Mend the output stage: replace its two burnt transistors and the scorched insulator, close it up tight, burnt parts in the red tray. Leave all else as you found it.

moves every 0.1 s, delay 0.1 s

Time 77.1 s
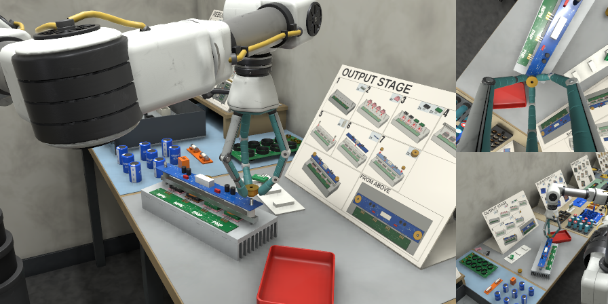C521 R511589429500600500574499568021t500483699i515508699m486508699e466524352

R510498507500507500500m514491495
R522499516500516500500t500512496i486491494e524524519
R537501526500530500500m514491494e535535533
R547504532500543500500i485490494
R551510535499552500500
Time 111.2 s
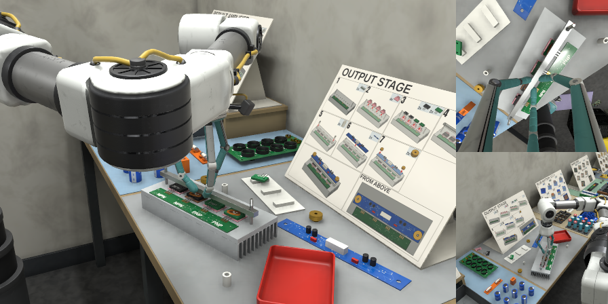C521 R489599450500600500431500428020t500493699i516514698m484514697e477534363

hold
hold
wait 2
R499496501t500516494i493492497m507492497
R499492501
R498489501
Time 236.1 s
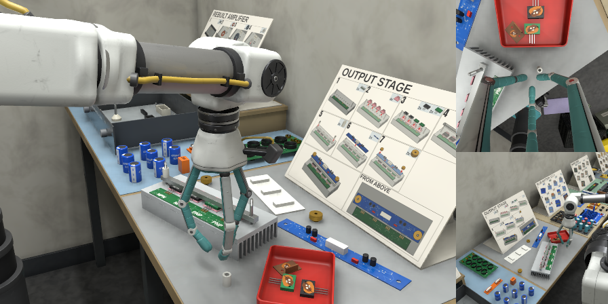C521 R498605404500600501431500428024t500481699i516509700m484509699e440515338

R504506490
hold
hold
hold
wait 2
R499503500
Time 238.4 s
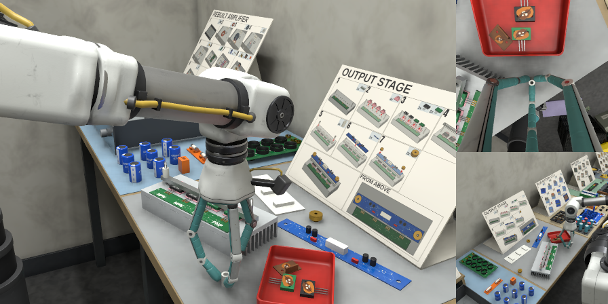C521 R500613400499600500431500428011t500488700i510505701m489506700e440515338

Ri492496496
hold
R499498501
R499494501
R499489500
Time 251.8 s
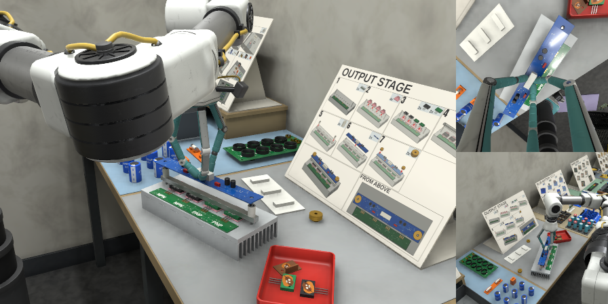C521 R488591449504600506431507428009t500485699i506507697m494507697e472530358

R498505500
R498505500
R498504501
hold
hold
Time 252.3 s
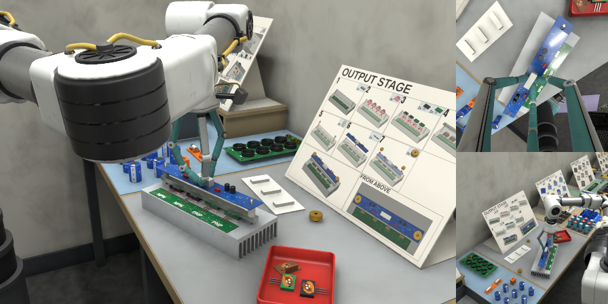C521 R488594449504600506431507428009t500485699i506507697m494507697e472530357

hold
Rt500509497i496494498m503495498
R499499500t500503499i503498500m497499500
Rt500496500i510503502m489503502
Rt500493500i513504502m487504502
Rt500493500i513504502m488504502
Ri510504502m492503502
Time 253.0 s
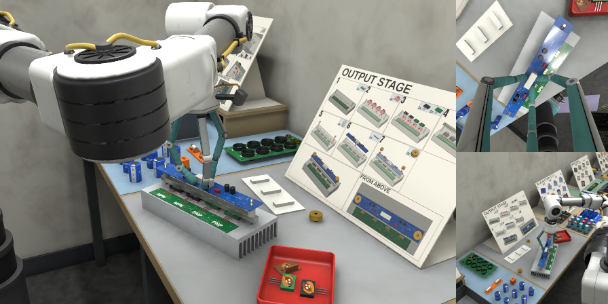C521 R488594449504600506431507428029t500478699i517510699m482510699e472530357

Rm496502501
Ri502501501m500500499
Rt500505499i493496498m507496498
Rt500509498i487493496m513493496
Rt500510497i485492495m514492496
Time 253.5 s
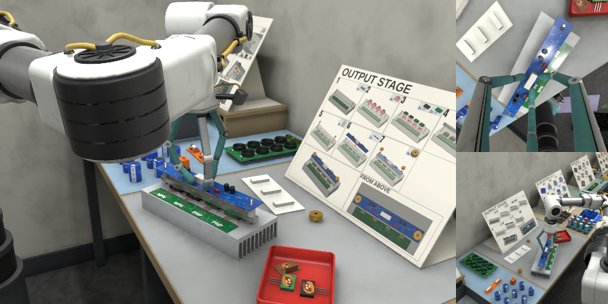C521 R488594449504600506431507428021t500481698i514508697m486508698e472530357

Rt500496501i506504502m495503502
R499494501t500494502i512506504m489505503
R499487501t500494502i513506504m487506503
R499480509499491500500t500495501i507504501m493504501
R498476523498475500500t500497500i502501500m498502500e523508523
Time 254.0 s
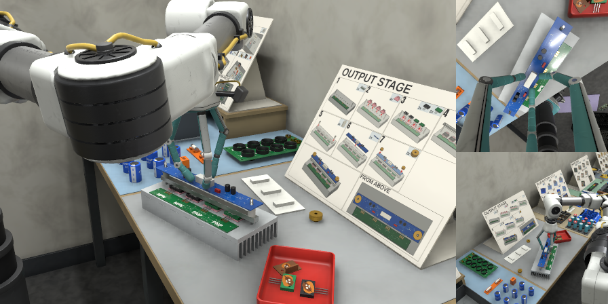C521 R488591449504600506432507427037t500476700i522513700m478512700e473530358

R498481539497457499500t500499500
R499491550497445498500i499499500m501500500
R498503554497438498500
R498511552497436498500
R497517549497435498500e525517550
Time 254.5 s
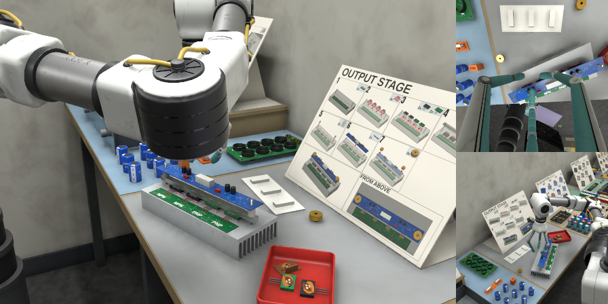C521 R487588469501600504505504400038t500475700i522513700m478513700e490538381

R498522546497436499500e520515546
R498527545498436499500
R498533544498435500500
R498535540499441500500
R498534534499452500500
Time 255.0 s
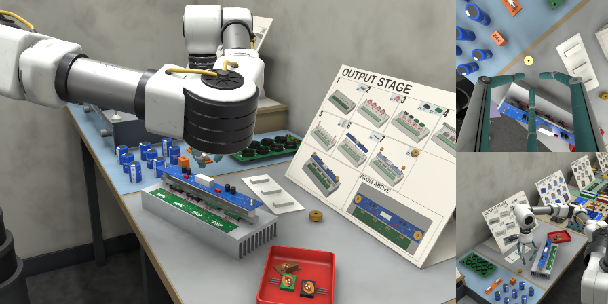C521 R487601489500600500585500448038t500475700i522513700m478513700e497546402

R498526523500468500500
R498514513500483500500
hold
hold
R499499500501500499500
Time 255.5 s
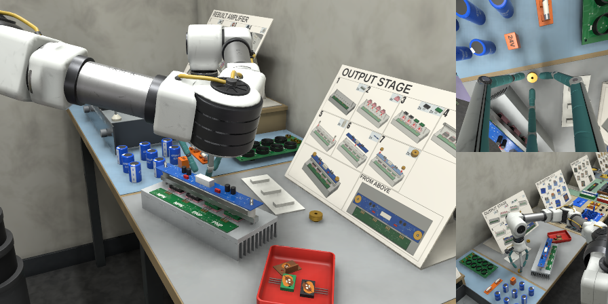C521 R487608495499600499597501474038t500475700i522513700m478513700e498549408

hold
hold
hold
R499504500
R499509500
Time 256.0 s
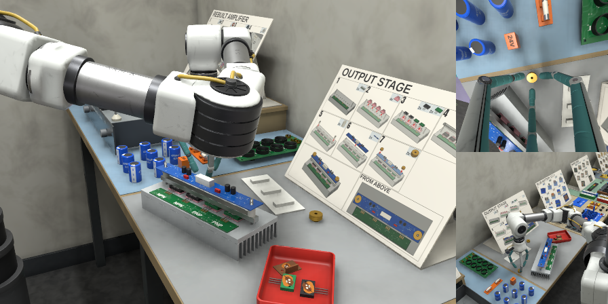C521 R487608495500600500597500474038t500475700i522513700m478513700e498549408

R499512500
R499511501
R498509501
R498507500
R499504500
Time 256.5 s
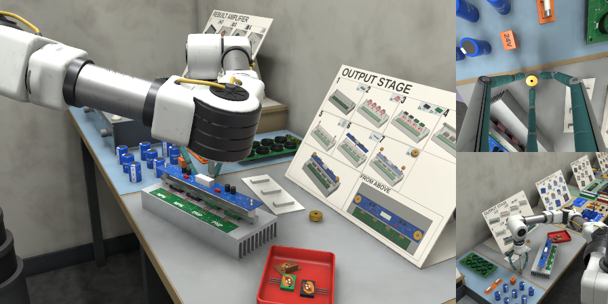C521 R487614495500600500597500474038t500475700i522513700m478513700e497551407

R499501500
hold
Rt500503500i497498500m503498500
Rt500505500i495497500m504497500
Rt500505500i495497500m504497500
Rt500505500i495497500m505497500
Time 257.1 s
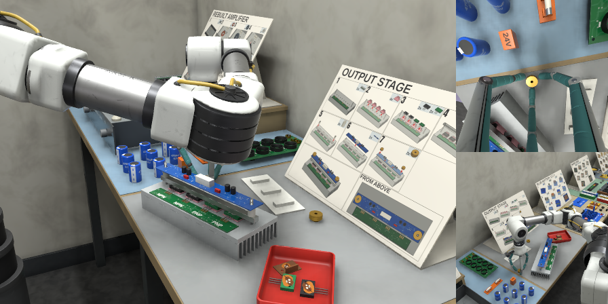C521 R487614495500600500597500474030t500479700i519510700m481511700e497551407

Rt500505500i495497500m505497500
Rt500501500i495497500m505497500
Rt500503499i496498499m503499499
Rt500507498i491495497m508496497
Rt500511496i487493494m512493495
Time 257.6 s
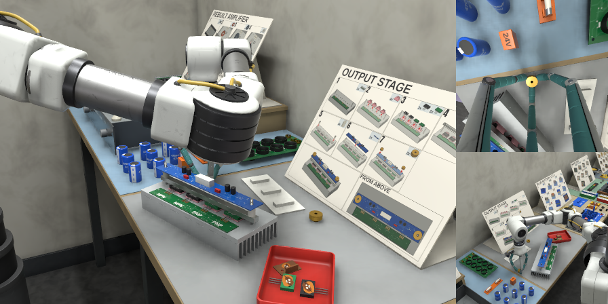C521 R487614495500600500597500474023t500481700i516509701m485509700e497551407

Rt500512496i485491494m514491494
hold
hold
hold
R499494500t500507498i490494496m510494496
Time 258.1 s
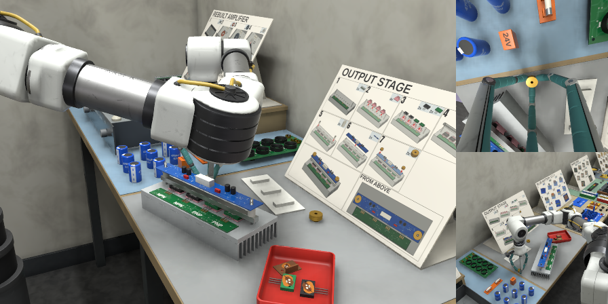C521 R487614495500600500597500474021t500483699i514508700m485509699e497551407

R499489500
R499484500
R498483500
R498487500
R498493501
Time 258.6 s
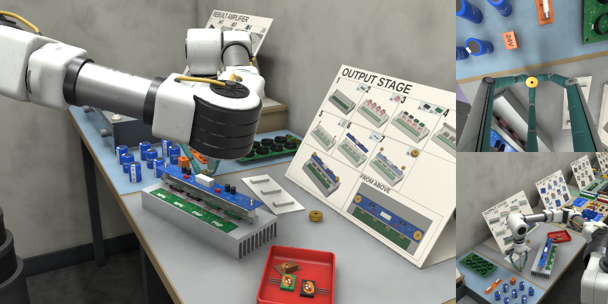C521 R487609495500600500597500474021t500482699i514508699m485509699e497550407

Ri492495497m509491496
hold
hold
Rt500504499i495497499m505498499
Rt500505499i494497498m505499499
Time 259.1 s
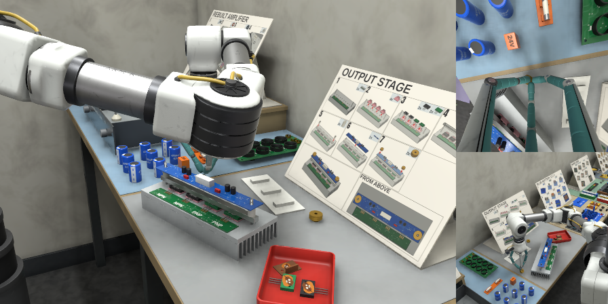C521 R487609495500600500597500474002t500490697i506503696m494501696e498549408

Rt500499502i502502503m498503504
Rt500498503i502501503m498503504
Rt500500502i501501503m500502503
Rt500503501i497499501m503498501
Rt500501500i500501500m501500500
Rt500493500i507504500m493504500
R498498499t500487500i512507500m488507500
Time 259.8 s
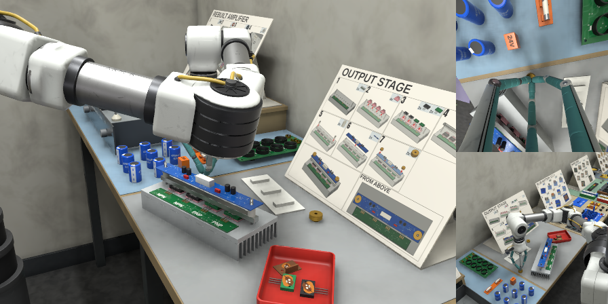C521 R487609495500600500597500474001t500492700i506504700m494503700e498549408

R498497499t500485500i514508500m485508500
R497497498
hold
hold
hold
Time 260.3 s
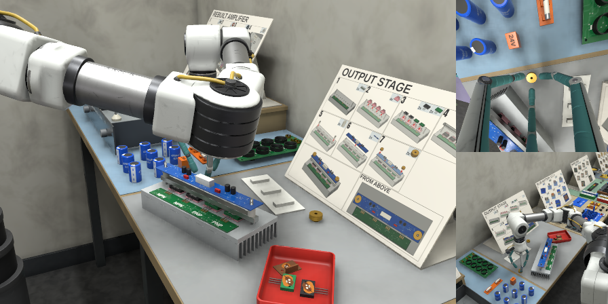C521 R486608494500600500597500474038t500475700i522513700m478512700e497549407

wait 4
R499504501
R499509501
R498512500
R498512500
R498509500
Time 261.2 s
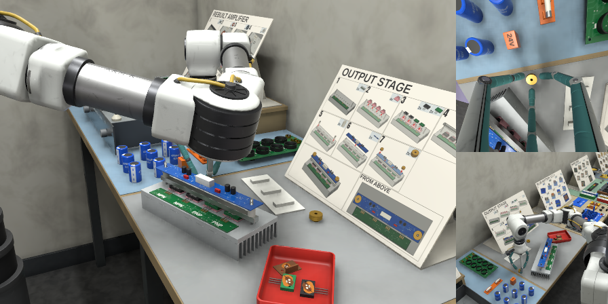C521 R486612494500600500597500474038t500475700i522513700m478512700e497551407

R499507500
hold
R499501500
hold
Rt500505500i496497500m505497500
hold
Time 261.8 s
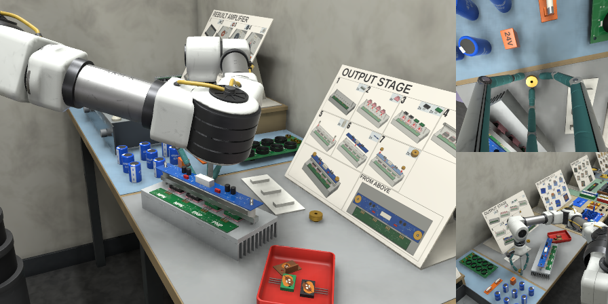C521 R486614494500600500597500474038t500475700i522513700m478512700e497551407

Rt500505500i496497500m505497500
Rt500505500i495498500m505497500
Rt500505500i495498500m505497500
Rt500501500i495498500m505497500
Rt500504499i496497499m505497498
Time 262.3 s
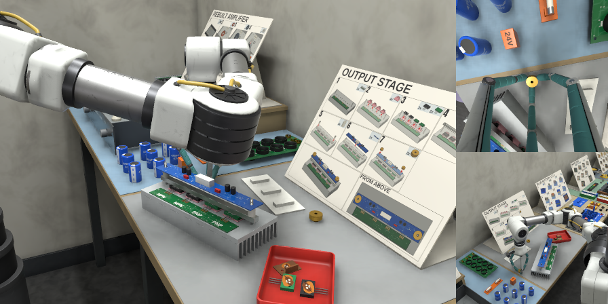C521 R486614494500600500597500474023t500481700i516509700m485509701e497551407

Rt500508497i491494496m510494495
Rt500513496i486492494m515492494
Rt500512496
Rm514491495
hold
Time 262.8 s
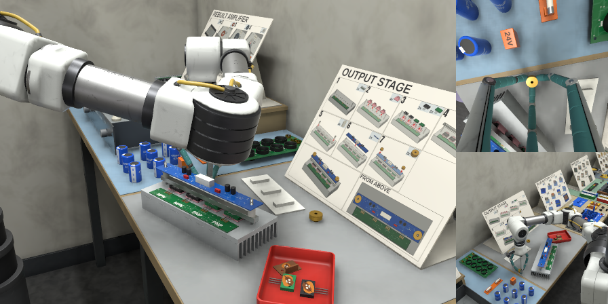C521 R486614494500600500597500474021t500483699i515509699m486509700e497551407

R499496501t500507498i491494497m510493496
R499492501
R499487501
R498484500
R498485500499500500500
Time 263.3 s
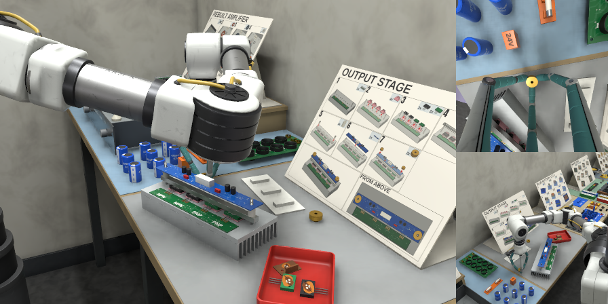C521 R486612494500600500597500474021t500483699i515509699m485509700e497551407

R498490500
hold
hold
hold
R495486496500488500500
R491472491500474500500m509492497
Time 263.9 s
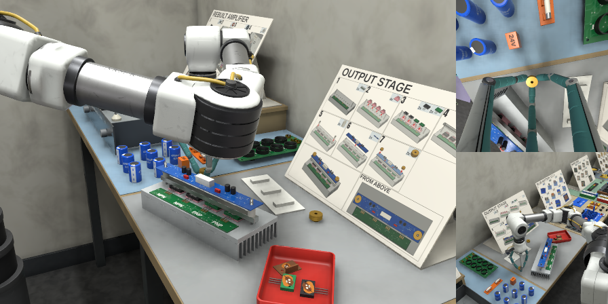C521 R486609494500600499597500474021t500483699i515509699m485509700e498549408

R486460484501455500500
R482456480500443500500
R479459476500435500500t500509497i489494496m512492495e498478481
R476464473499433500500t500510497i488493495m513492495e497472477
R471474468499432501500t500511497i487492495m515491494e494476470
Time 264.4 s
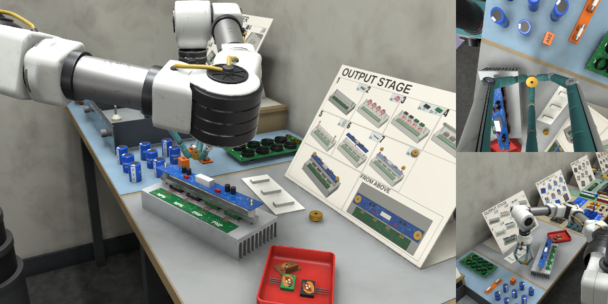C521 R480592486500600500588499548021t500483699i515509699m485508700e497540401

R468484464499434501500e491484467
R468495465499444501500
R473502470499456501500
R482504481499474501500
hold
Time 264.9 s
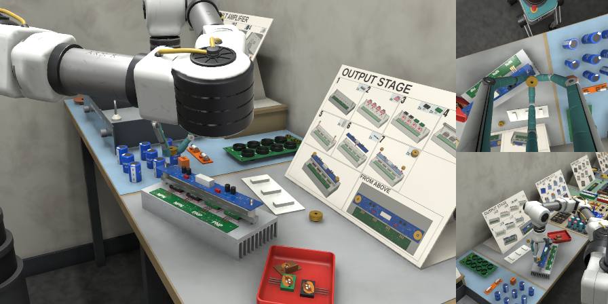C521 R468588473500600500526500597021t500483699i514509699m485508700e495536391

R496500498500497500500
R498499500500499500500
hold
hold
hold
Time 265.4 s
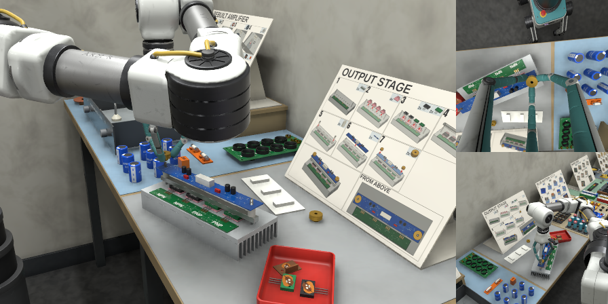C521 R466589470500600500515500599021t500483699i514509699m485508700e494536389

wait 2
R499499501500495500500
R499500502500487499500
R499502502500484499500
R498504501
R498505500500495500500
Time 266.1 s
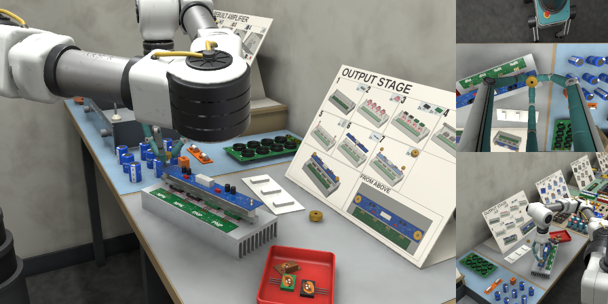C521 R467589471500600500502500600021t500483699i514509699m485508700e494537390

R498505500
R499505500
R499505500
R499504500i488491495m514490494
R498502500
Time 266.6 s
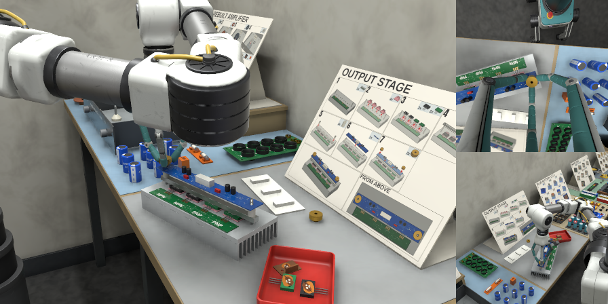C521 R467592471500600500499500600021t500483699i514509699m485508700e493537389

R499499500
hold
hold
R498499500
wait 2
R498499500500504500500
R498499500500525500500i487490495m515489494
R498499500500548500500t500512496i486490494
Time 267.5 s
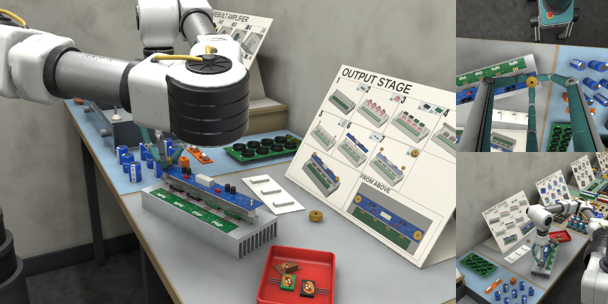C521 R467592471500600500503500600021t500483699i515508699m485508699e493538389

R498499500500566500500
R498499500500572500500i485492494
R498499501500574500500e498498495
R498499501500574500500
R499499501500574499500
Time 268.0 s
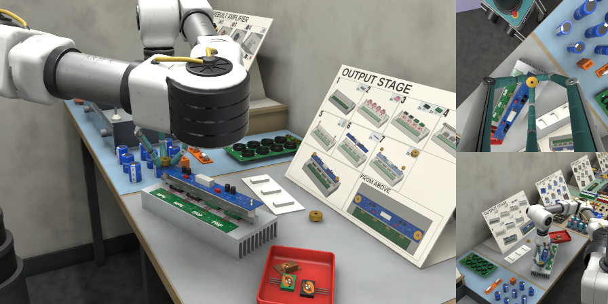C521 R467592471500600500579500562021t500483699i515508699m485508699e493538389

R499499501500574499500
R499499501500574500500
R499499500501574500500e497497494
R499499500500574500500
R498499500500573499500
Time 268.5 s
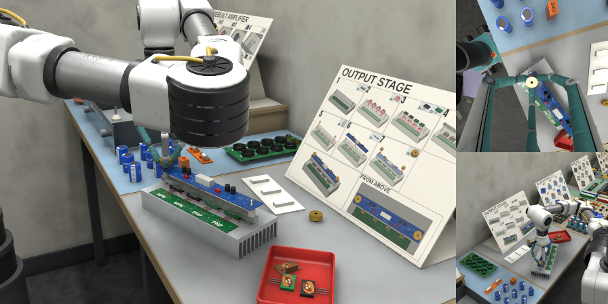C521 R467592471500600500584500446021t500483699i514508699m485508699e493537389

R499499501500573500500
R499499501500574499500e498497494
R499499500500574500500
R499499501500574500500
R499499500500574500500
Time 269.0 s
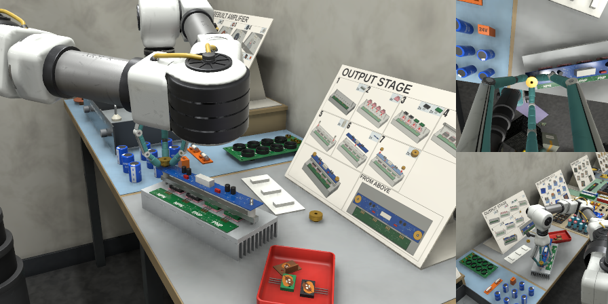C521 R467592471500600500500500400021t500483699i514508699m485508699e493537389

R499499500500574500500
R498499500500574499500
R498499501500574499500e499497496
R499499501500574500500
R499499501500574500500
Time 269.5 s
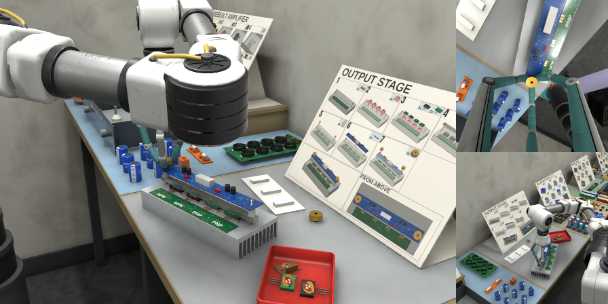C521 R466593471500600500406500467021t500483699i514508699m485508699e493536388

R499499500500574500500i486492495m516488493
R498499500499566500500t500509497i489494496m512491495
R498499500500524500500t500503499i496498499m504497499e498498496
R499499500500476500500t500499500i501500500m500501500
R499499500500442500500t500499500i501501500m499501500
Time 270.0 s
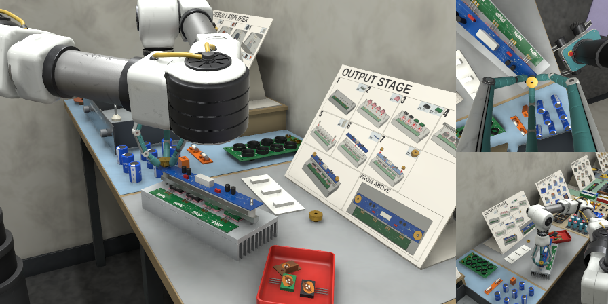C521 R467593471500600500411500545022t500482699i515509699m485508700e493536388

R499499500500430500500t500499500i502500500m499501500
R499499501500427500500t500498500i502501500m498501500e498500497
R498499501500426500500
R498499500500426500500t500499500
R498499500500426500500t500499500i501500500m499501500
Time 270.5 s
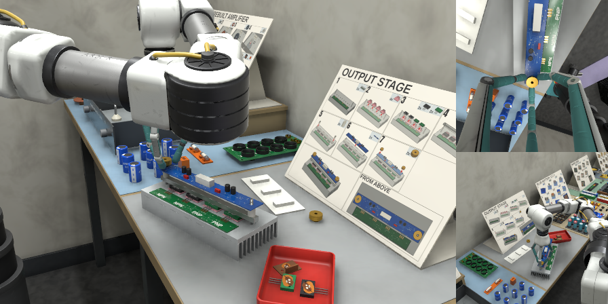C521 R467593471499600500411500454028t500480699i518510699m482510700e493537388

R499499500500426500500i501500500e498500497
R499499501500426499500
R499498501500426499500i501501500
R498499500500426500500t500499500
R498499500500427500500e498499495
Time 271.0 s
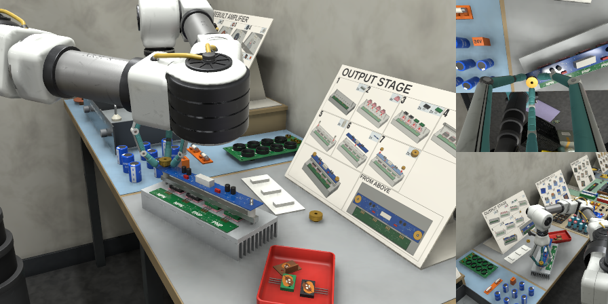C521 R467593471500600500514500401030t500479699i519511699m481511700e494537389

R498499500500427500500
R499498500500426500500
R499499501500426500500
R499499501500426500500
R498499500500426500500e497499495
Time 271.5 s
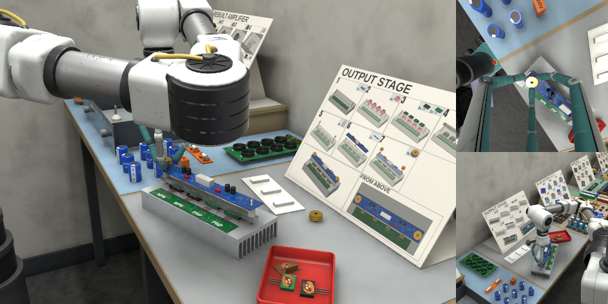C521 R467593471500600500595500469031t500478699i519511699m481511700e493538389

R498499500500426500500
R498499500500426500500
R498499500500427500500
R499499500500427500500t500502500i498499500m503498499
R499499500500426500500t500504500i496498500m505497499e498499496
